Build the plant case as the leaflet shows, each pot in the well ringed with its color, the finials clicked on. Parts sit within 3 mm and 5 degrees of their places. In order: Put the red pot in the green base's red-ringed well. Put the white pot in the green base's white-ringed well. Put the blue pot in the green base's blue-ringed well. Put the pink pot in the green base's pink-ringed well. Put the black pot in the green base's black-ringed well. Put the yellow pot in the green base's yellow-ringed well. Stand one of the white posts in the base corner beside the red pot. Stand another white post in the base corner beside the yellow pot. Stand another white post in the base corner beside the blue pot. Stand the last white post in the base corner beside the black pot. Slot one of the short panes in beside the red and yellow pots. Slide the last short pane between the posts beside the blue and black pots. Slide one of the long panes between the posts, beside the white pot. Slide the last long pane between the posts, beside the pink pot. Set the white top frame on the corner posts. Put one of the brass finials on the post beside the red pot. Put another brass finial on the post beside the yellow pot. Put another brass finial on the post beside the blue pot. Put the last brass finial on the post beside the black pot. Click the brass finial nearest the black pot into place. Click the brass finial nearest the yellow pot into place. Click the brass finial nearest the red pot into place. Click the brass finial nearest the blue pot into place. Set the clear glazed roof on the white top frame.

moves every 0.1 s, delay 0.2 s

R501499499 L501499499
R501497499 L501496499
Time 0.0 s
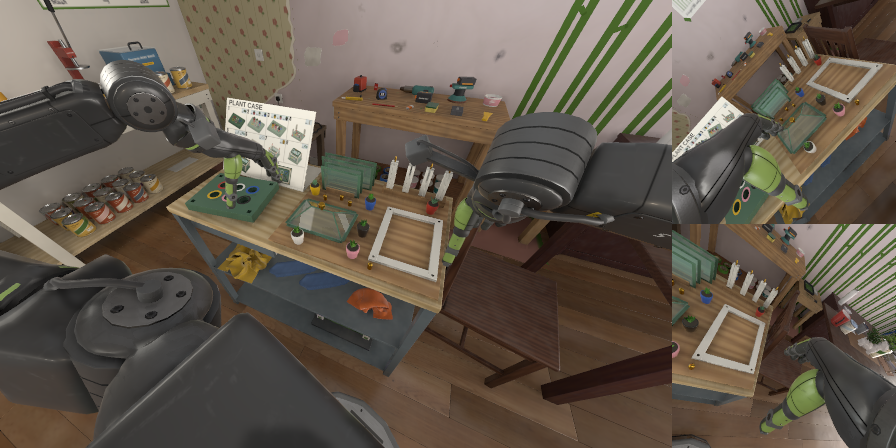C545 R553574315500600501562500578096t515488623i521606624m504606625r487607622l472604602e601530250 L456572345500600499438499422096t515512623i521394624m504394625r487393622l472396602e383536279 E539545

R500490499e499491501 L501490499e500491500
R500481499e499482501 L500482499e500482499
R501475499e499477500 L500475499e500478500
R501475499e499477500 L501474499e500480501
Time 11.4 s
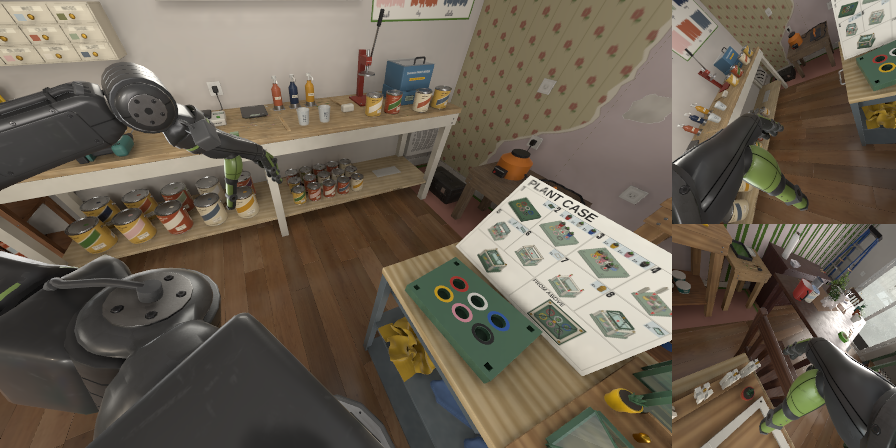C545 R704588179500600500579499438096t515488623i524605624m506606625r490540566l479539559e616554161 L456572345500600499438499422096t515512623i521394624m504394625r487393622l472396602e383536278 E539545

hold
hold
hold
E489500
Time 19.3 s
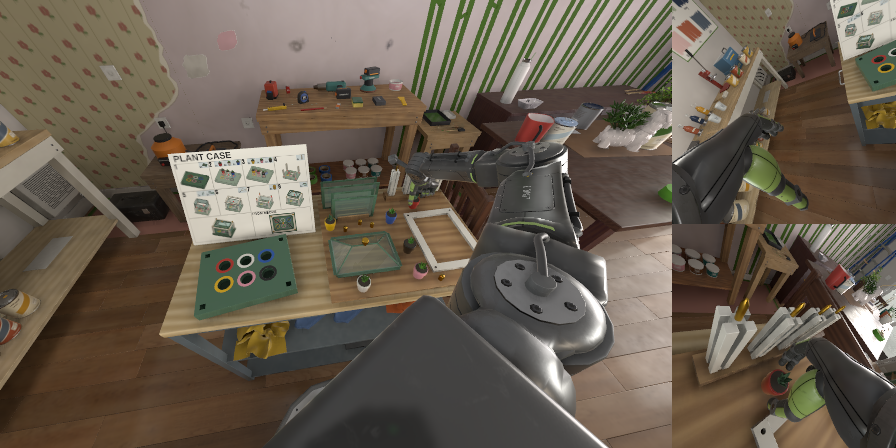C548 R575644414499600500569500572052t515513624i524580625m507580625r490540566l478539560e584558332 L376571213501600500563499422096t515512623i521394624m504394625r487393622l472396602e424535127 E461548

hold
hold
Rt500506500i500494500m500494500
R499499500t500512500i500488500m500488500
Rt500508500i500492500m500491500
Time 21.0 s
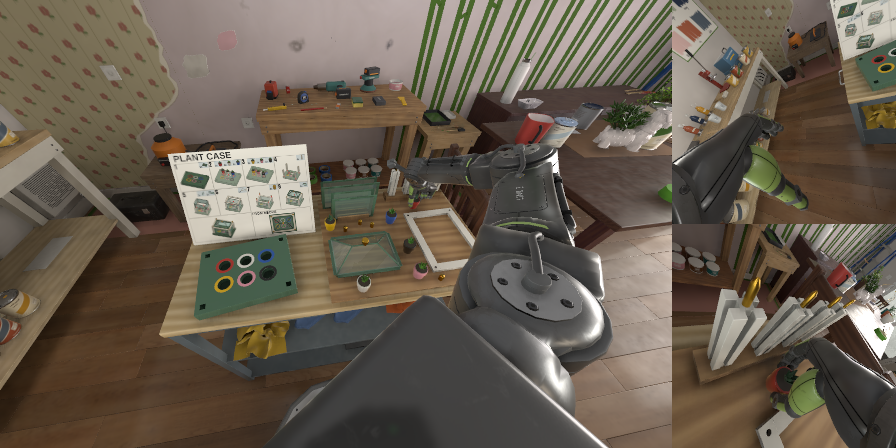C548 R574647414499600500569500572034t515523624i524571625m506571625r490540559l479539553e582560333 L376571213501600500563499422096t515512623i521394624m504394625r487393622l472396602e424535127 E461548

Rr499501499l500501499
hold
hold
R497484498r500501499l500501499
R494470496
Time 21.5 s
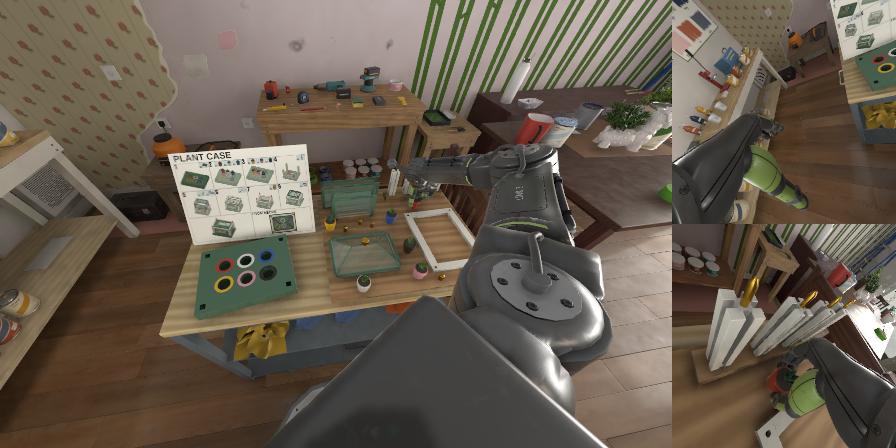C548 R575647414499600500569500572034t515523624i524571625m506571625r490541557l479540552e582560333 L376571213501600500563499422096t515512623i521394624m504394625r487393622l472396602e424535127 E461548

R486462489500497500500
R475461482500495500500
R466466476500493500500
R460474473500492500500
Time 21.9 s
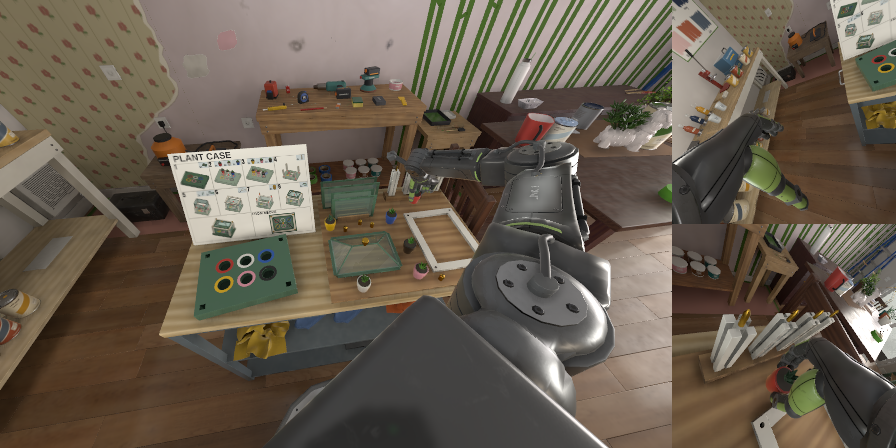C548 R572636412499600500568500573034t515523624i524571625m506571625r490542556l478541551e587557330 L376571213501600500563499422096t515512623i521394624m504394625r487393622l472396602e424535127 E461548

R457482472500491500500
R456486472499491500500
R455490472499491500500
R454493473500491500500
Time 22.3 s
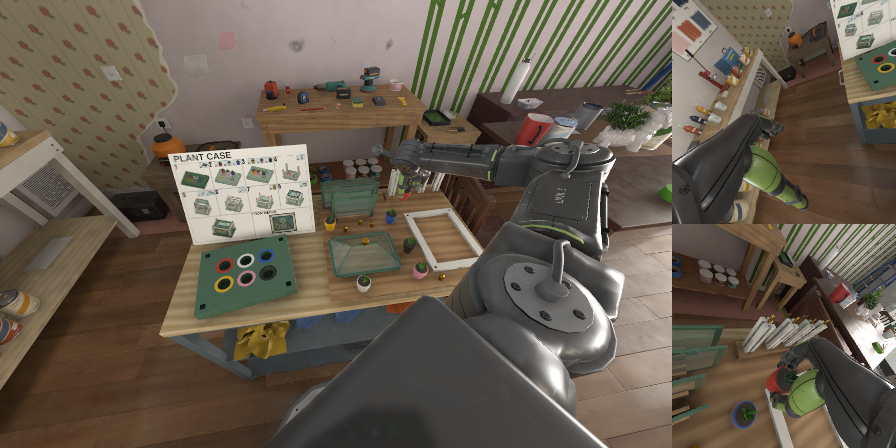C548 R555625401500600501559499581034t515523624i524571625m506571625r490542556l478541551e592555326 L376571213501600500563499422096t515512623i521394624m504394625r487393622l472396602e424535127 E461548

R453495473500491500500e487496511 Le500500500
R453497473499491500500
R452498475499491501500
R453500475499491501500
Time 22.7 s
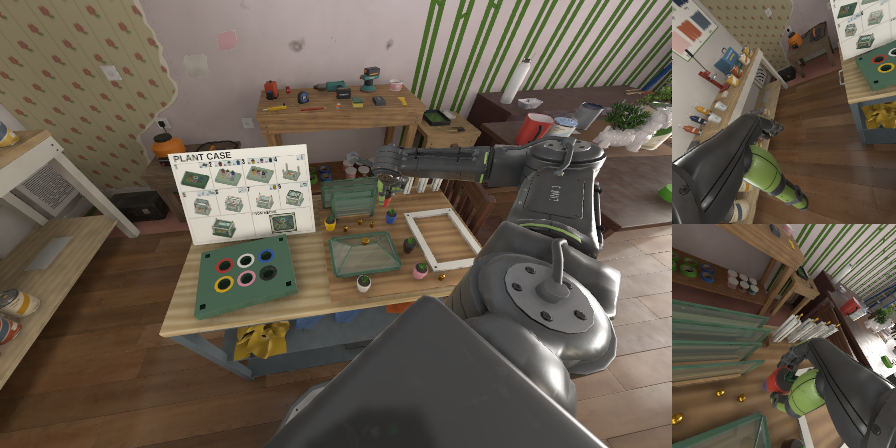C548 R536622389500600501547499588034t515523624i524571625m506571625r490542556l478541551e589554329 L376571213501600500563499422096t515512623i521394624m504394625r487393622l472396602e424535127 E461548

R453500476500491500500
R452501476500491500500e468499519
R452502477500491500500e465497519
R452502478499491500500
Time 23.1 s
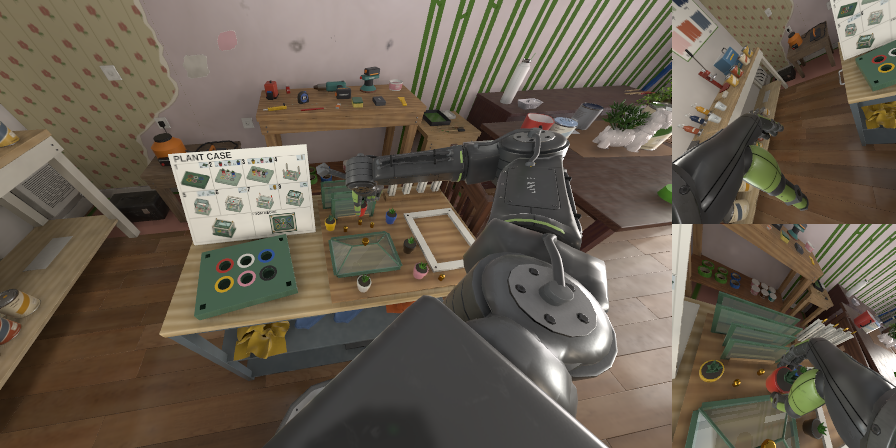C548 R515621378500600501535499594034t515523624i524571625m506571625r490542556l478541551e579554336 L376571213501600500563499422096t515512623i521394624m504394625r487393622l472396602e425535127 E461548

R452504478499491500500
R451504479500491501500
R451505480500491501500
R451505481500491500500e454503508
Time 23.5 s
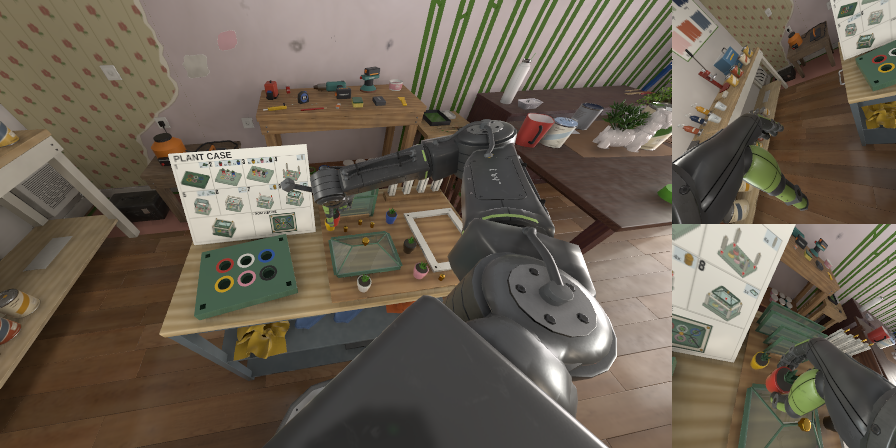C548 R494623368500600500522500598034t515523624i524571625m506571625r490542556l478541551e563554343 L376571213501600500563499422096t515512623i521394624m504394625r487393622l472396602e425535127 E461548

R452505482500491500500e453503505
R451506482500491500500e454505502
R451508482500491501500e455506499
R451507483500490501500e455504496
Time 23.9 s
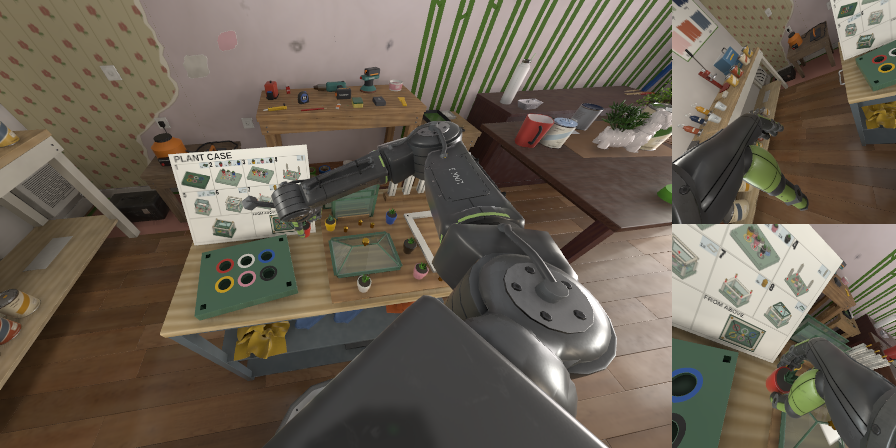C548 R472625359500600500508500600034t515523624i524571625m506571625r490542556l478541551e543556347 L376571213501600500563499422096t515512623i521394624m504394625r487393622l472396602e425535127 E461548

R452507485500491500500
R451507485500491501500
R451508485500491501500
R452509487501491501500
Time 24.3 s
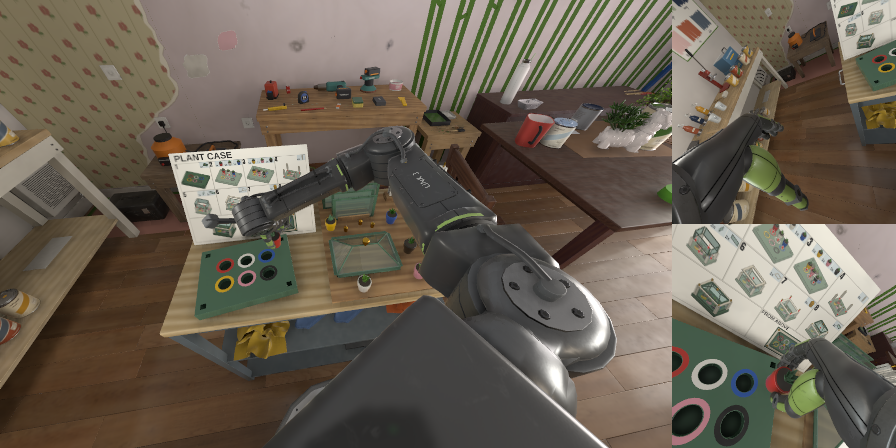C548 R450629352500600500494500600034t515523624i524571625m506571625r490542556l478541551e523558345 L376571213501600500563499422096t515512623i521394624m504394625r487393622l472396602e425535127 E461548

R454509488501492501500e460506483
R458508489500492501500
R465506492500493501500
R473505494500495501500
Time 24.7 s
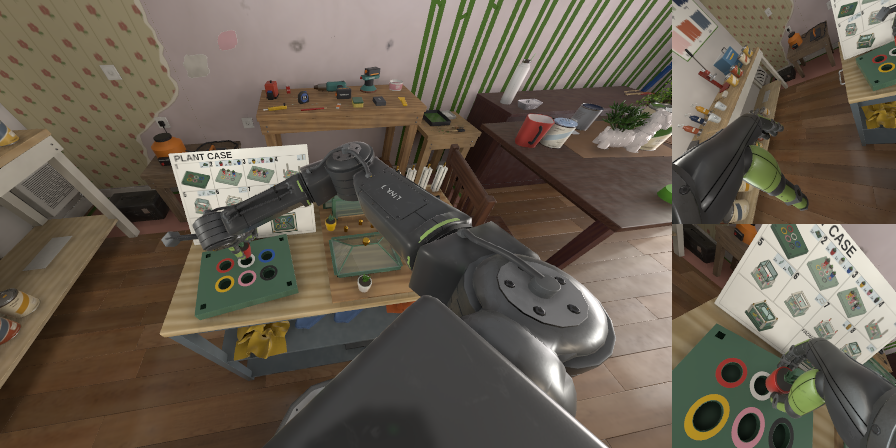C548 R428634345500600500481500598034t515523624i524571625m506571625r490542556l478541551e505563339 L376571213501600500563499422096t515512623i521394624m504394625r487393622l472396602e425535127 E461548

R481503496500497501500
R489501497501498501500
R496500499
R500499500
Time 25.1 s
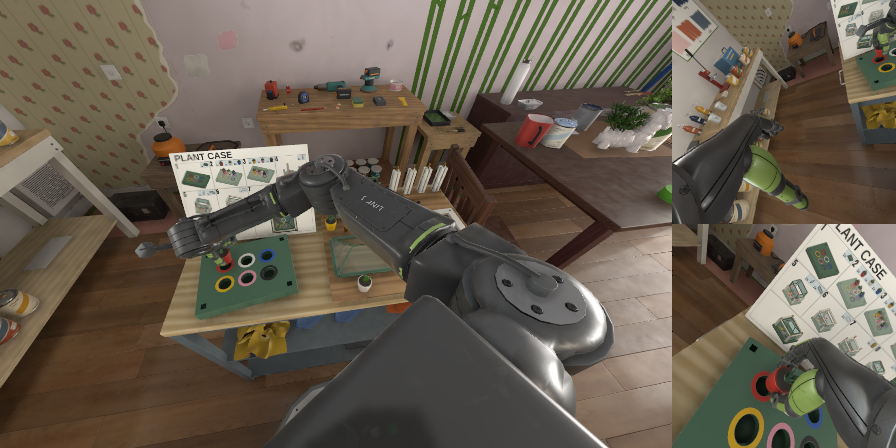C548 R415636342499600500473500596034t515523624i524571625m506571625r490542556l478541551e495565333 L377571213501600500563499422096t515512623i521394624m504394625r487393622l472396602e425535127 E461548

R501499500500500500500
hold
hold
hold
hold
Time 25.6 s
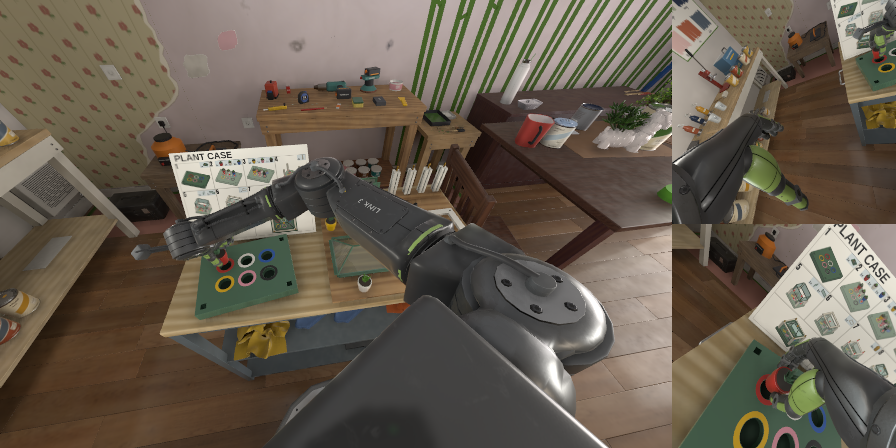C548 R413637342499600500473499596034t515523624i524571625m506571625r490542556l478541551e494566332 L377571213501600500563499422096t515512623i521394624m504394625r487393622l472396602e425535127 E461548

R503499500
hold
hold
hold
R503501497500500499500
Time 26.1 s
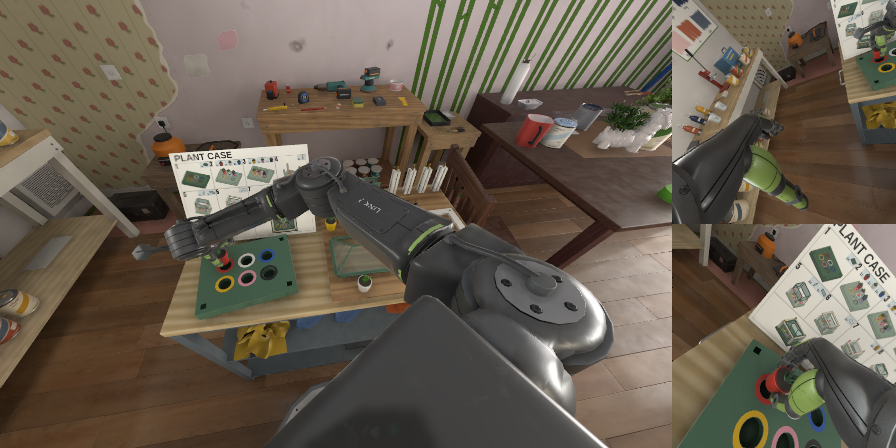C548 R414637342499600501473499596034t515523624i524571625m506571625r490542556l478541551e494566332 L376571213501600500563499422096t515512623i521394624m504394625r487393622l472396602e425535127 E461548

R503503495
R502504495
R502503498
R502503500
R501504500
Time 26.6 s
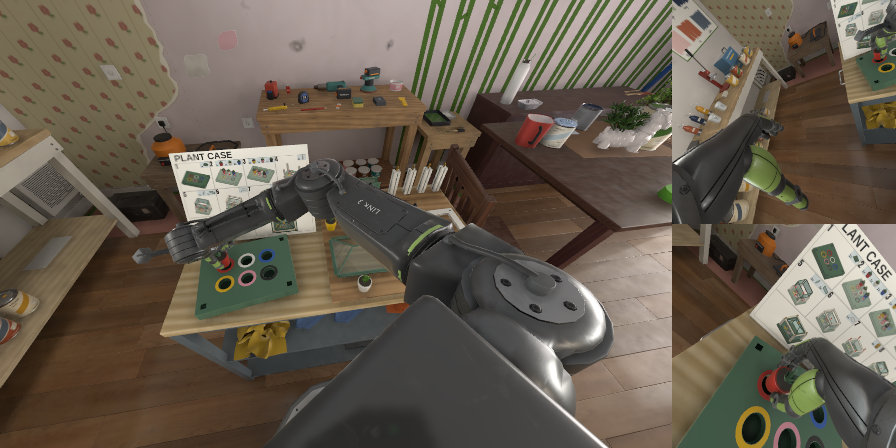C548 R414638341500600501473500596034t515523624i524571625m506571625r490542556l478541551e494567332 L376571213501600500563499422096t515512623i521394624m504394625r487393622l472396602e425535127 E461548

R501507500
R501509500
R501507500
R501504500
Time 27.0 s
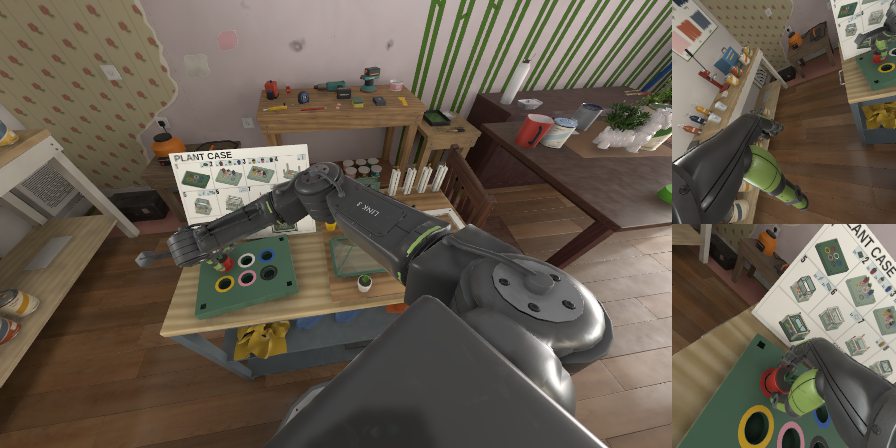C548 R414641341500600501472500596034t515523624i524571625m506571625r490542556l478541551e494568331 L376571213501600500563499422096t515512623i521394624m504394625r487393622l472396602e425535127 E461548

R502501500
hold
hold
Rt500506499i499497500r500501500l500501500
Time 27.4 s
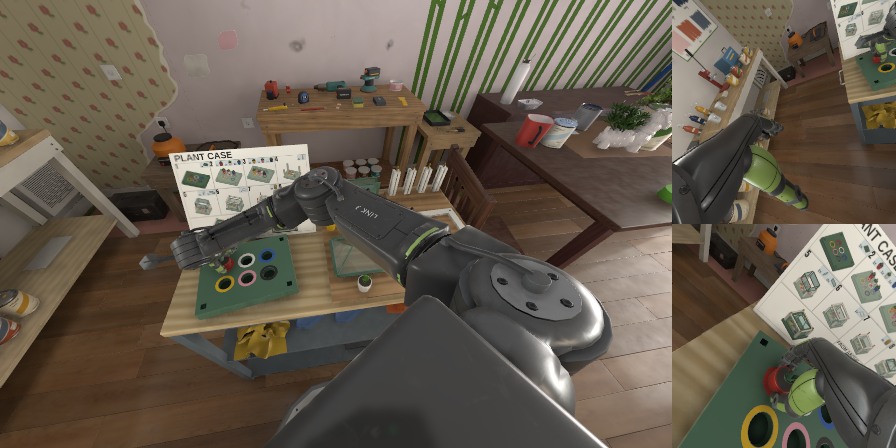C548 R414644341500600501473500596034t515523624i524571625m506571625r490542556l478541551e494570330 L377571213501600500563499422096t515512623i521394624m504394625r487393622l472396602e425535127 E461548

Rt500502500i500499500m500499500l500501500
Rt500499500i500501500m500501500r500499500l500499500
R501500500t500497500i500503500m500503500r500499500l500499500
Rt500495500i500505500m500505500
Rt500494500i500506500m500506500r500499504l501499503
Rm500504500
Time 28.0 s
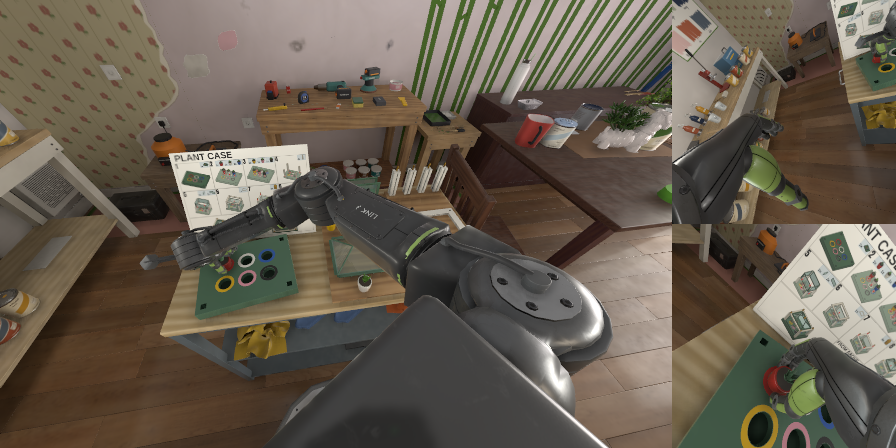C548 R414644341500600500473500596038t515521624i524574625m506573625r490542556l478541551e494570330 L377571213501600500563499422096t515512623i521394624m504394625r487393622l472396602e425535127 E461548

Ri500502500r500499507l501499506
R501496500
R502486500r500500504e501489503
R504474500500499500500l500500502e505482507
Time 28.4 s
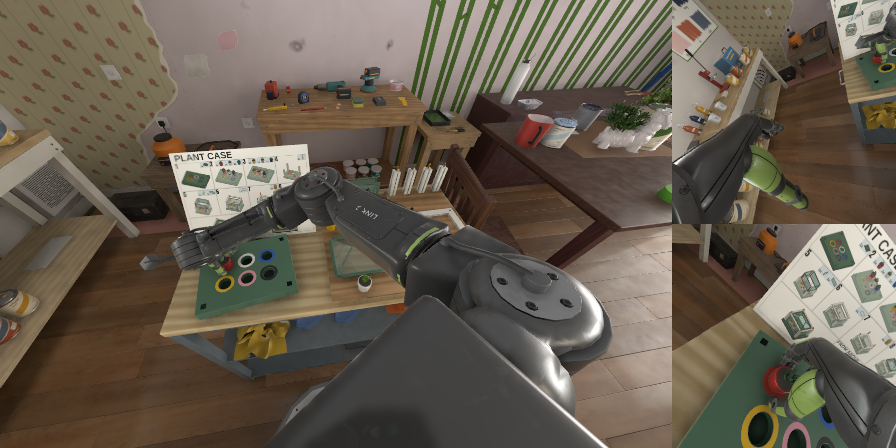C548 R414644341500600501473500596048t515516624i524579625m506578625r490540562l479539556e494570330 L376571213501600500563499422096t515512623i521394624m504394625r487393622l472396602e425535127 E461548

R513463499499496500500r500500502l500500502e516475515
R524458498499491501500t500498500i500502500m500502500
R537464499498487501500
R547475501497484501500
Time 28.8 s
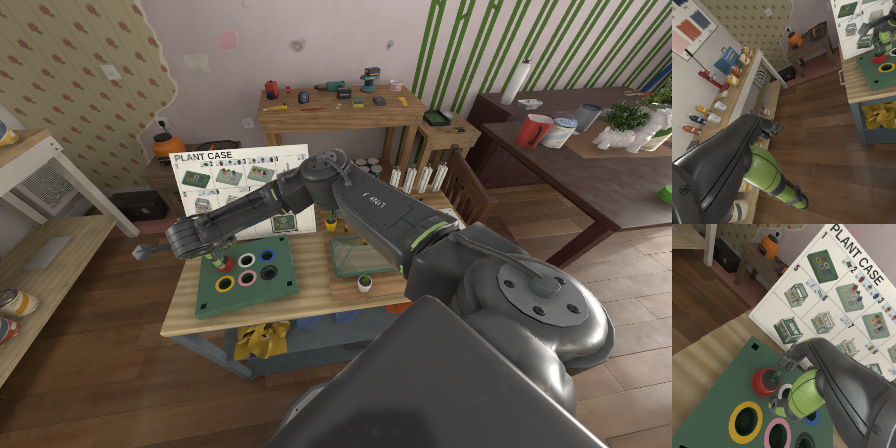C548 R418631340500600500468500595048t515515624i524579625m506578625r490540565l478539559e497563334 L377571213501600500563499422096t515512623i521394624m504394625r487393622l472396602e426535127 E461548

R550485503497482501500
R550492504497481502500e562489515
R550497505497481502500
R550499505497482501500
